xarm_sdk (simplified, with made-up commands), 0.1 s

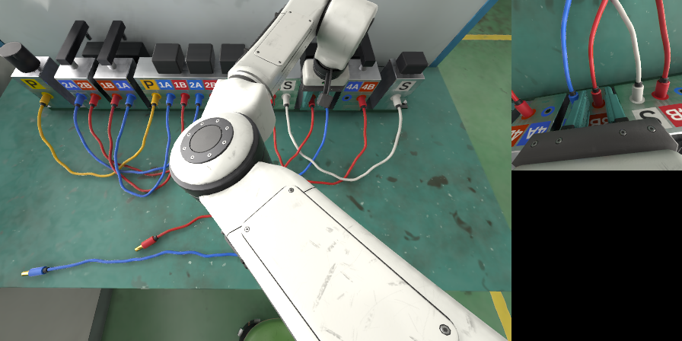R 900 40 83, 14 0 -99, 0 100 0, 30. Base. Head 0 67. Camera 500 195 543, 39 0 -92, 0 -100 0
arm.set_servo_cartesian([900.3, 39.7, 83.0, 179.9, 7.8, 179.7])
arm.set_gripper_position(275)
base.move(0.0, 0.0, 0.0)
head.move(-0.1, 67.1)

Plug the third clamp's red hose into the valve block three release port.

arm.set_servo_cartesian([890.6, 44.7, 106.6, 179.9, 7.8, 181.2])
base.move(-0.2, 0.0, 0.0)
